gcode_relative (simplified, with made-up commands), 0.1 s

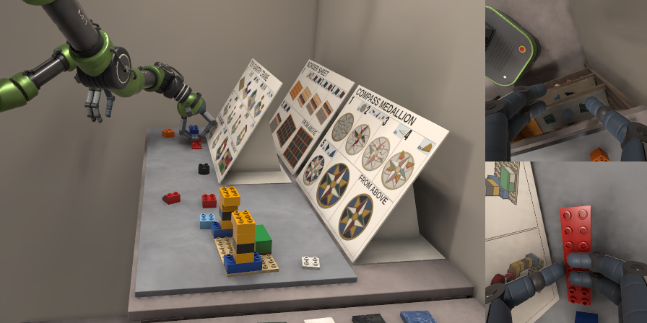R 661 81 25, 21 -15 -97, -81 53 -26, 4, tips 0 -11 129, 12 10 130, -12 10 130. L 429 300 90, 0 -1 -100, 84 55 0, 47, tips 0 32 145, 12 -32 146, -12 -32 146. Base. Camera -182 -1148 495, 60 72 -34, 78 -63 3

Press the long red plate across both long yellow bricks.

T1 G91 G1 X-6.0 Y-4.9 Z0.0 A0.0 B0.0 C0.0 S4.0
T2 G91 G1 X0.0 Y0.0 Z0.0 A0.0 B0.0 C0.0 S47.2
